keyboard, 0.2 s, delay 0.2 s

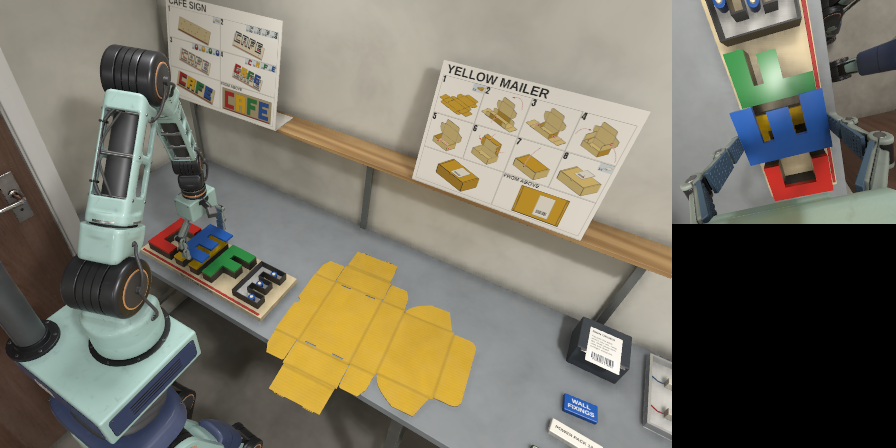R -340 889 906, 0 100 0, -50 0 -86, 131. Base. Camera 1760, 3 66 75, 100 -5 0

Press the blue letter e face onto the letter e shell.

> d45 r3 s28 x12
